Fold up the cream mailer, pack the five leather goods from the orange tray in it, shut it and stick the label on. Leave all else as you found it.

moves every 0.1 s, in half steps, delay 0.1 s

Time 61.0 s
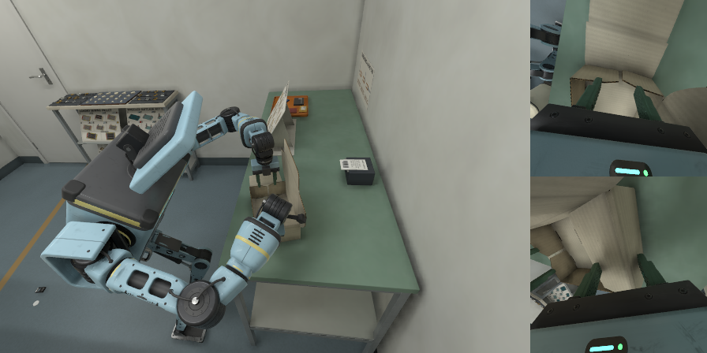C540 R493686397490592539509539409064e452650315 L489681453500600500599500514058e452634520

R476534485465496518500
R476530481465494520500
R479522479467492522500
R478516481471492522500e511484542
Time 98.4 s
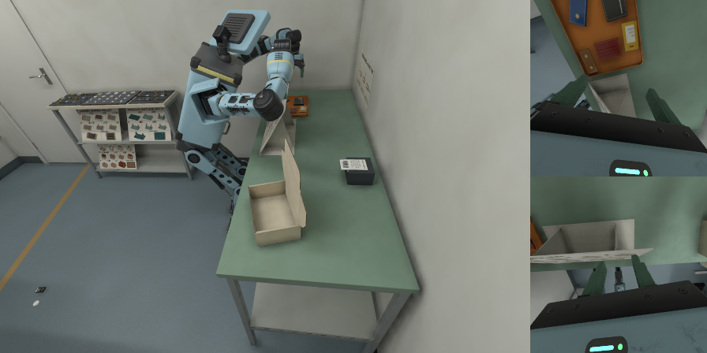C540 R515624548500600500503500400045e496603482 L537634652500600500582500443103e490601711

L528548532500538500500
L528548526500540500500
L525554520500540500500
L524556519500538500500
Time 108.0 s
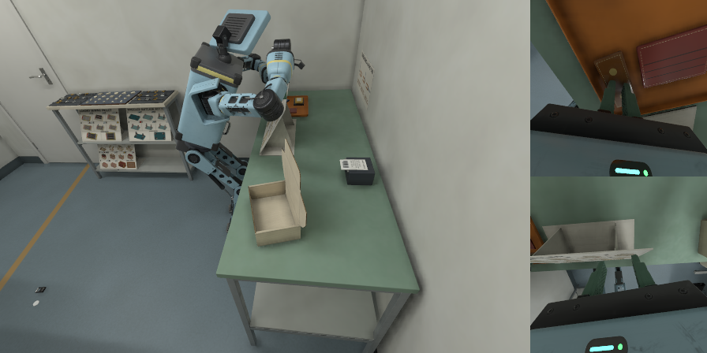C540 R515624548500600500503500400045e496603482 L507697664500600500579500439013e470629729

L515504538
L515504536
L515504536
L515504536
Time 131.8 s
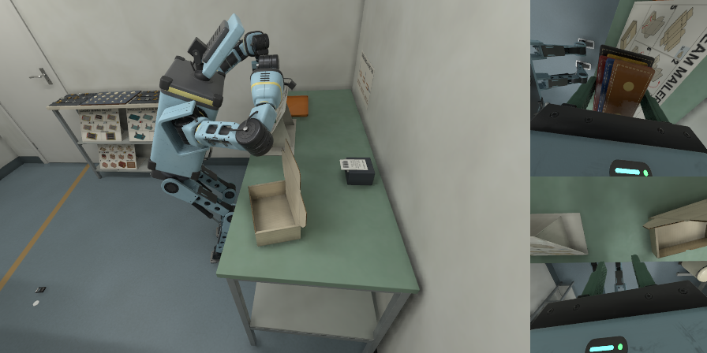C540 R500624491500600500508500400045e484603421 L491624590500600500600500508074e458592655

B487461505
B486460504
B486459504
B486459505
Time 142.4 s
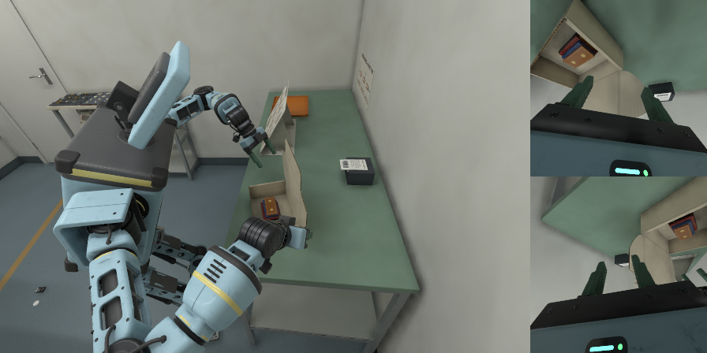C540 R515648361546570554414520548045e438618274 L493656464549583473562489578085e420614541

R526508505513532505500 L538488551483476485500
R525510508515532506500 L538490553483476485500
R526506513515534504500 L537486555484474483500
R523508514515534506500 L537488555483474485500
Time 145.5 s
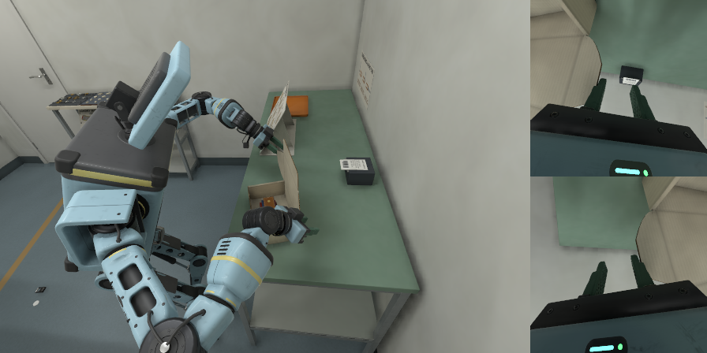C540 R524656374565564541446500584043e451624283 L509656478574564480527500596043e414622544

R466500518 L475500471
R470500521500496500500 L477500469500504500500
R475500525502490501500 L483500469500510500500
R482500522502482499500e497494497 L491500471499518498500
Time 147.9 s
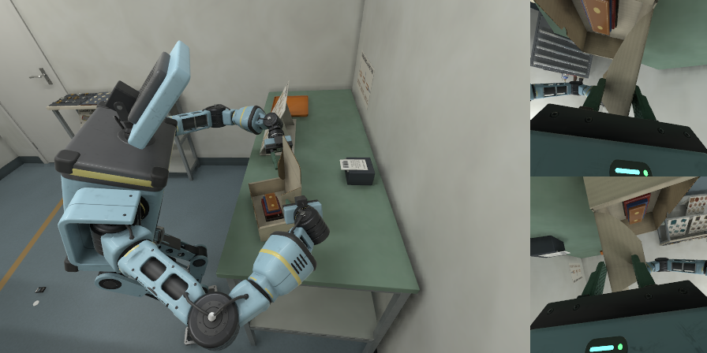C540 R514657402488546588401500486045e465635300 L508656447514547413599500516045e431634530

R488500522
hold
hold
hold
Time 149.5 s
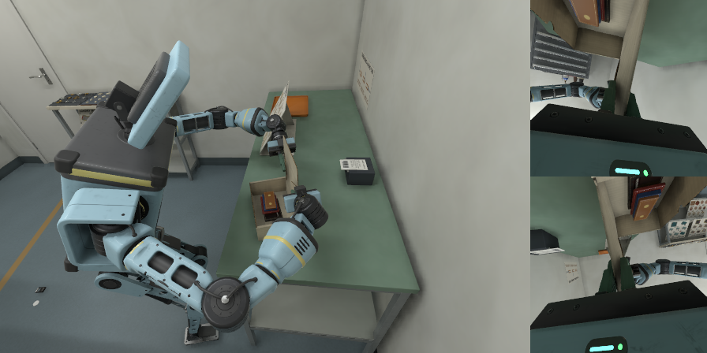C540 R515657412488547587401503484008e470635308 L511656444515546412599497515012e434635527

hold
hold
R490502497502504486500 L490502497504498486500
R478504496504504470500e479496461 L476504496506498470500
R470506494505504464500 L469506494507498465500
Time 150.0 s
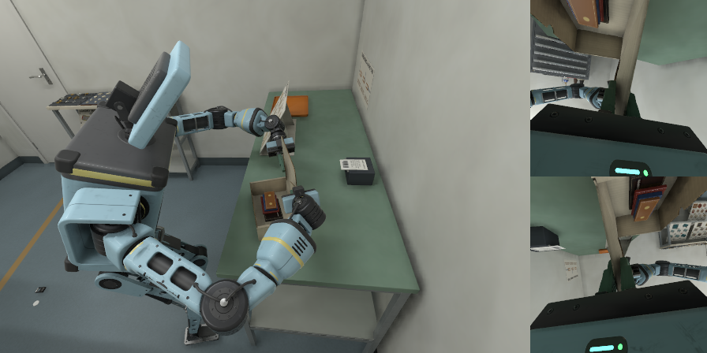C540 R514657412491547588402510485008e469636306 L510656444518546413598489515011e433635528

R470508494505504464500 L469508494507498465500e463502532
R474512495508504463500 L470510494505498464500e463502530
R474514497508502463500 L472512495505498464500
R474516497507502465500 L472514495505498464500
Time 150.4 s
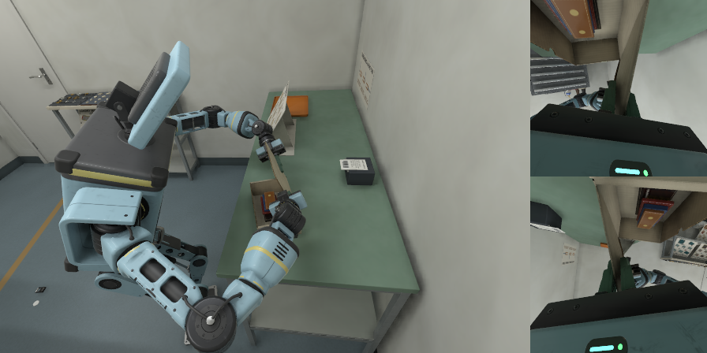C540 R507659411504544590409538486009e463636298 L503658443531543415591461514011e425636535

R476516496507504467500 L475514493505500466500
R486512498506504479500 L485508496503500480500
L495502497
L501500498498498499500
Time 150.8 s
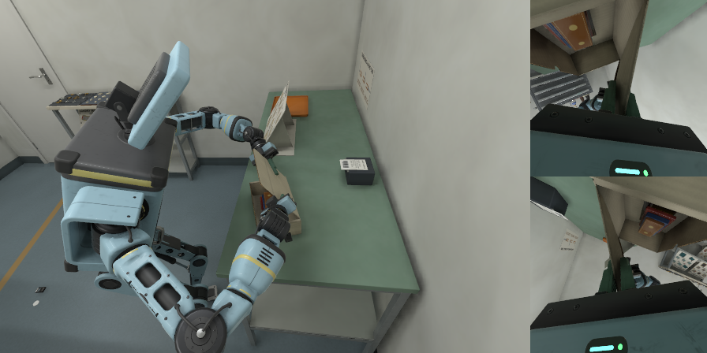C540 R502661411512539591418556487008e458638293 L499660442539539417582444512011e419639538

hold
hold
L501498498498498499540
L501498498498498499540
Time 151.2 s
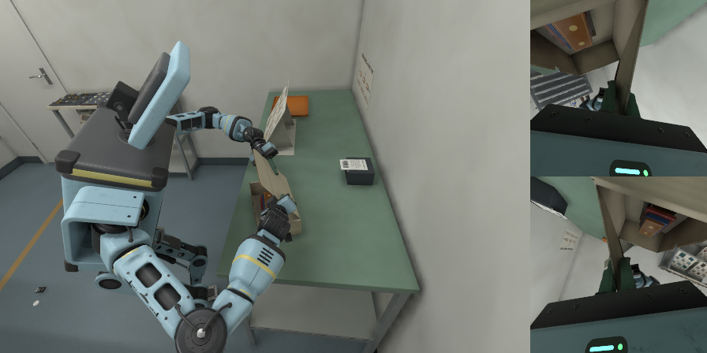C540 R502661411512539591418556487008e458638293 L499661442539539417582444512012e419639538

L501498498498498501540
L502500499499498502540
L502502499500500500500
hold
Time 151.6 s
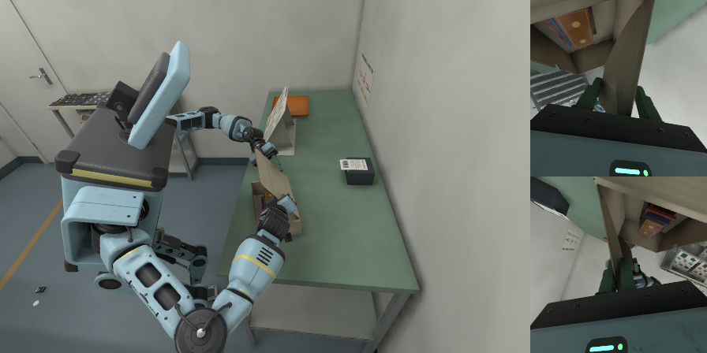C540 R503661411513539591418556488008e458638293 L499660442539539417582444513066e419639538

L501502504
L498500522
L497498543
L496496547
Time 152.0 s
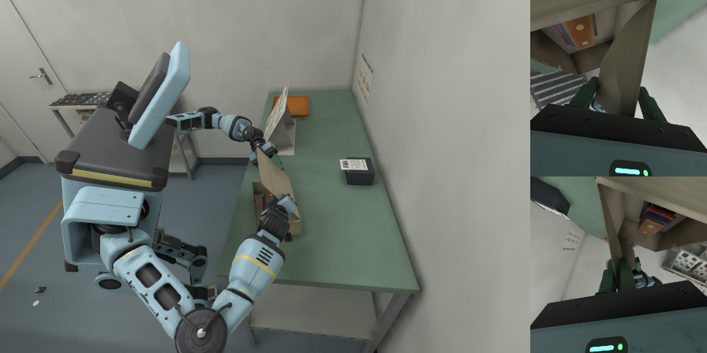C540 R503661411514539591418556489008e458638293 L499661445539539417582444513070e418639539

L497494543
R498504499498498499500 L487486565
L479470588
L492444579
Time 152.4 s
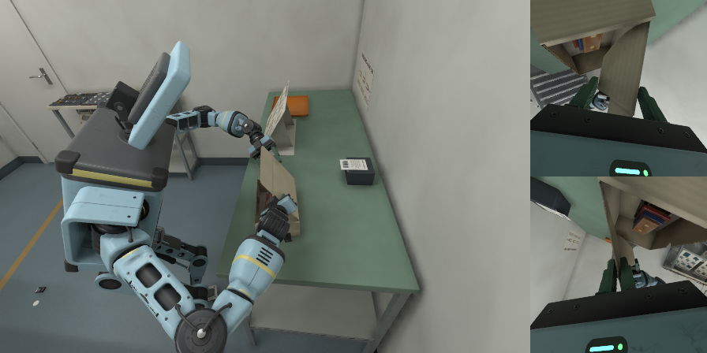C540 R503661411514539591417555489008e458638293 L497658458540539417582444513070e411639543

L512422549502498501500e495460511
L531418508513494507500
L536426472523488514500
L528448439527486515500
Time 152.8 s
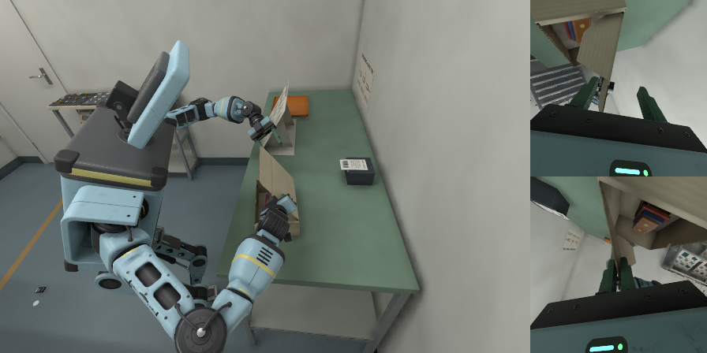C540 R503661411514539591417555489008e458638293 L500642465541545420583446512070e409631546

L515466417527484515500
L507476403525486515500
L505478386523486514500
L508486374521484514500e591428418
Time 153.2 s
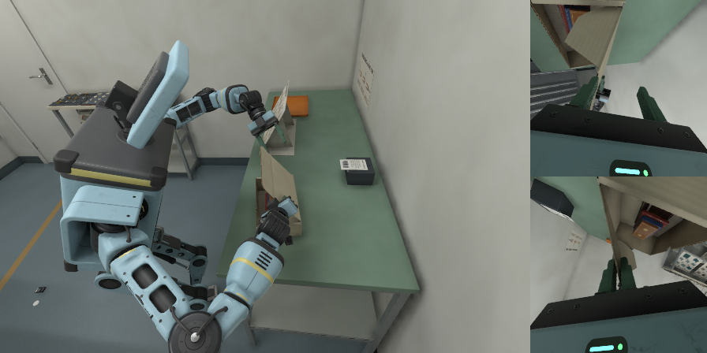C540 R504660407515539591418556490009e456637291 L502634453542563435587452510070e423616539

L515492372521482514500
R504502501500500500500 L504504501498500499500
R502504507 L502510517489502495500
hold
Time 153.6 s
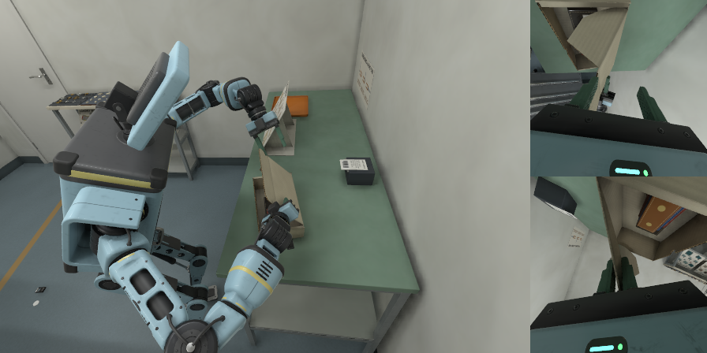C540 R505659404516535592418557493012e454639289 L501629440537576447591458504070e434605529

hold
L502498492
L501500496496500499475
L498500531
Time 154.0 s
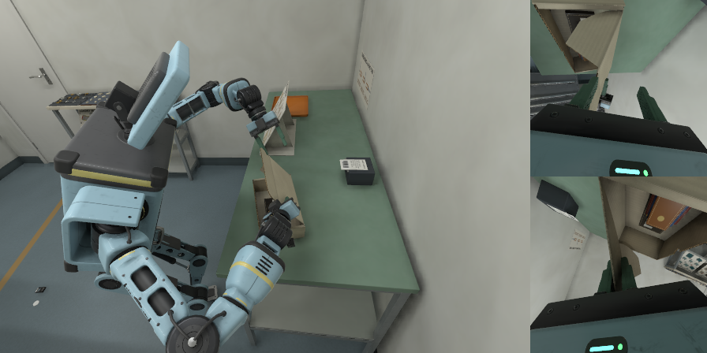C540 R506659405517537591418557492010e455638290 L502630443540576448590457507070e433606530

L493500575
R501510498 L489502605496498499500
R503516488492502498500 L485504614497500497500e423518558
R506522483488502497500 L485522589489504493500
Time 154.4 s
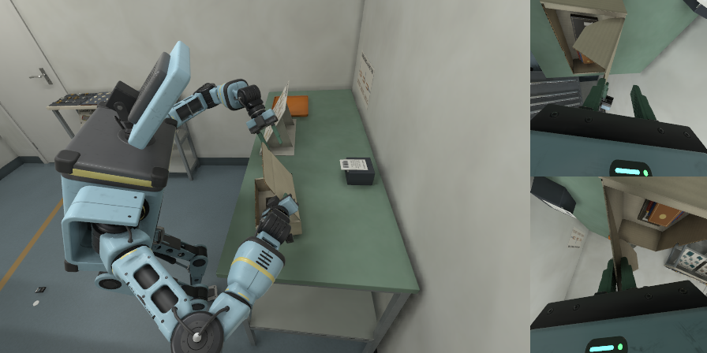C540 R505658409516536592418557492010e457638291 L501632453540573445590457508046e426610536

R506524483485502496500 L484548554480510491500
R508520486483502495500 L484566531474514489500
R506516491483502495500 L482578522474516489500
R505514495486502498500 L481592516474516489500
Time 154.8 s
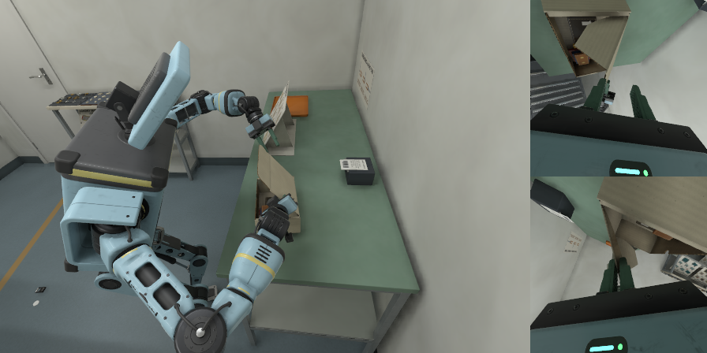C540 R504661410516541590419557488006e458637293 L499641462542560431586451510044e414621545

R504514499487502501500 L487602511474516489500
R502512501489502503500 L494590507480512491500
R498504506491500502500 L494546500484508492500
L494522500491504496500
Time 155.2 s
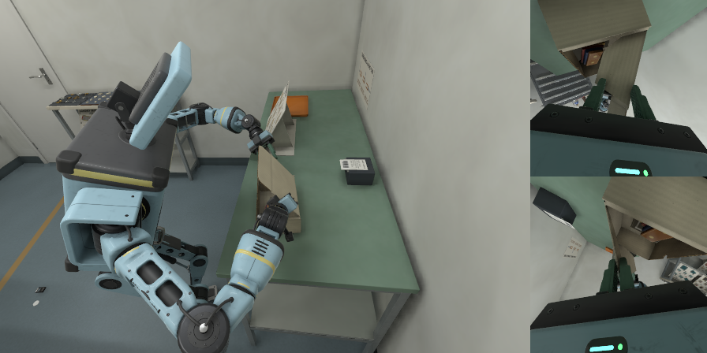C540 R505663410519547586420558486006e460635293 L495660464538540416583445511045e406636546

L496512501
hold
L499502502500500500500
hold
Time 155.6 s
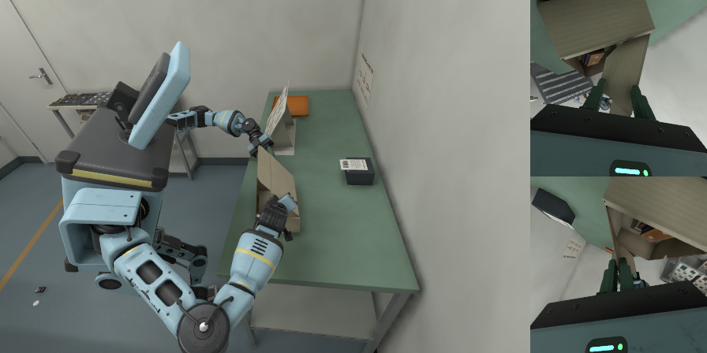C540 R505663410519548586420558485006e460635294 L494662464537537415582444512045e405640545

hold
L530478518500500500525
L561452536e540480488
L569438538505498503500
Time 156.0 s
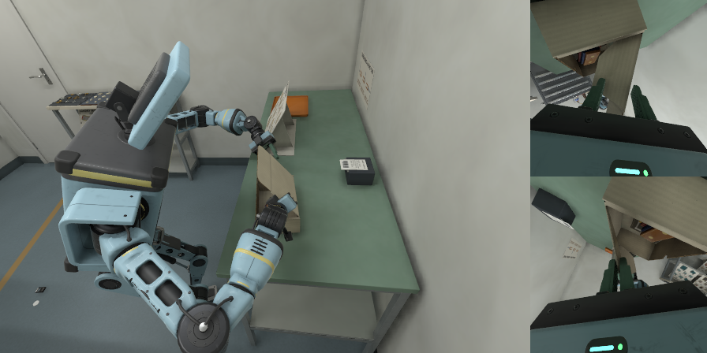C540 R505663410519548586420558485006e460635294 L499659467537537415582444512054e406639545

L563432527513496505500
L549428502520494509500
L535428476526492511500
L514442446528490511500
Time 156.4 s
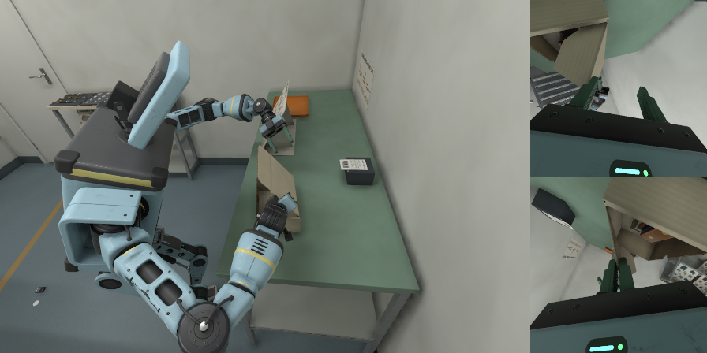C540 R505663410519548586420558485006e460635294 L511644470537548421585448508070e418630541

L497458423526490511500
L489466415524492510500
L489468415524492510500e545432462
L488468412524492510500
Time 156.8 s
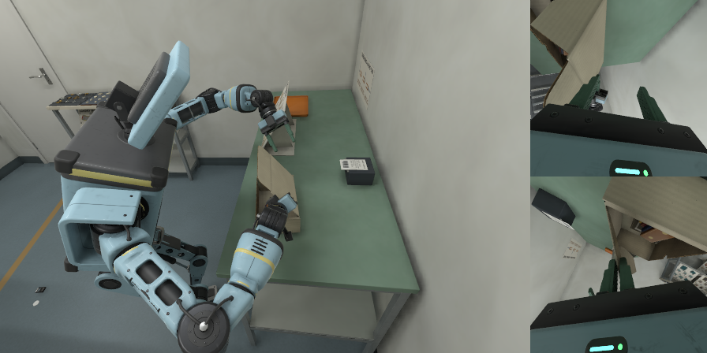C540 R505663410519548586420558485006e460635294 L511634453537565434588453504070e428616535

L487466414524492510500
L485468414524492510500
L483476413524492510500
L475494413524492510500
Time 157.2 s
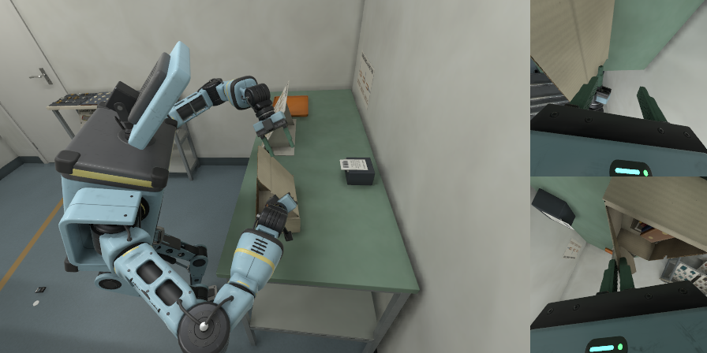C540 R505663410519548586420558485006e460635294 L508628436536577448591459502070e439601522

L469510420524492510500
L472514439519494507500
L483512462511496505500
L490508483
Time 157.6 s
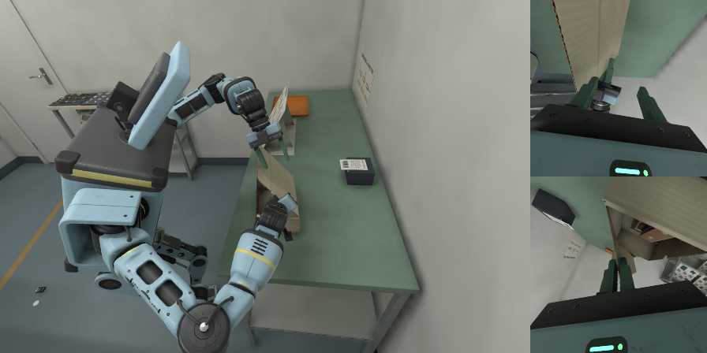C540 R505663410519548586420558485006e460635294 L502628418533588465594465501070e446591506

L495504495
hold
hold
hold
L486510505e493494511
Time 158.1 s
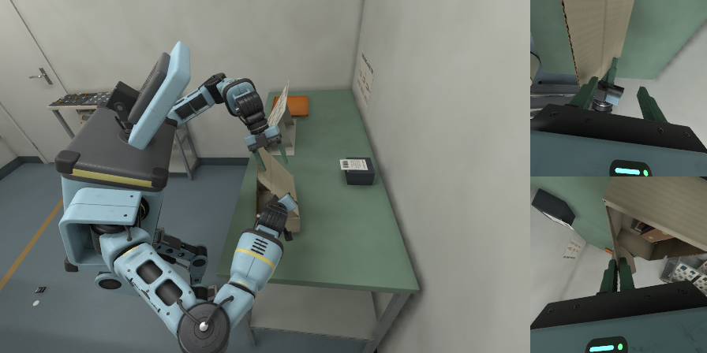C540 R505663410519548586420558485006e460635294 L501629417532588466594466501070e447591504

L473522509502498499500
L469524508
L472528503500500500500
R500502500496498501500 L475534500
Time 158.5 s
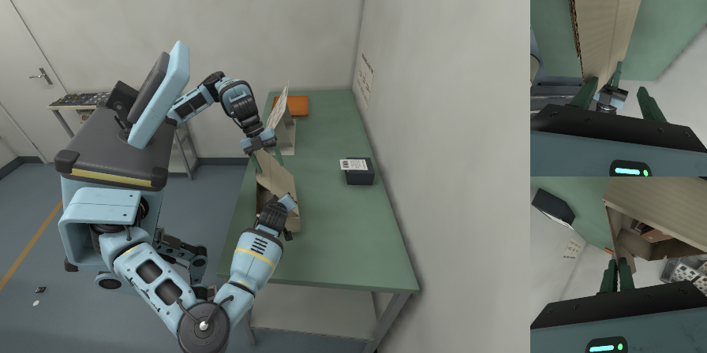C540 R505663411519548586420558485006e460635294 L496632418533588467594465501069e445590506

R501502498496498501500 L477540500
R499500498496500501500 L481548501
R499500498496500499500 L483556502
R496502499497500497500 L489562503
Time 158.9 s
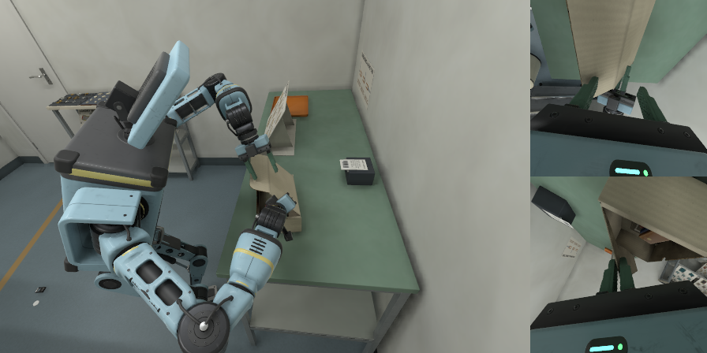C540 R504664411520548586422560485007e460635294 L491640418533588466594465501070e445593509

R497504497497500495500 L493562502
R495506497496500493500 L499562504
R492506498496500491500 L503560503e509522498
R492506498495500486500 L508558502
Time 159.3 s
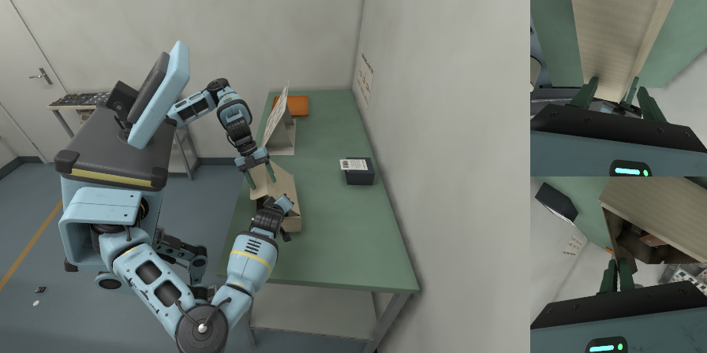C540 R503665411523546586425565485006e459635293 L490650418533588466594465501069e447599510

R490508499496500483500 L512552501
R488510499497500481500 L516544502
R487512501497498481500 L516538502
R487514501497498479500 L512532501
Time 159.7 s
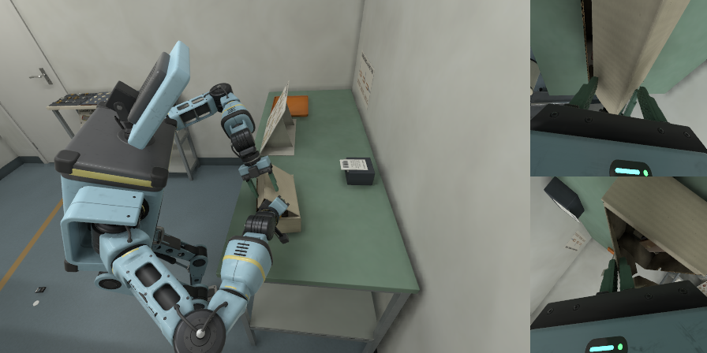C540 R502667410530543585436575485006e457638292 L492662418532588466594466501070e448603509

R487516501497498479500 L508526502
R487514501497498481500 L502522501
R487514501497498481500 L499518502
R489514501496498483500 L496516501
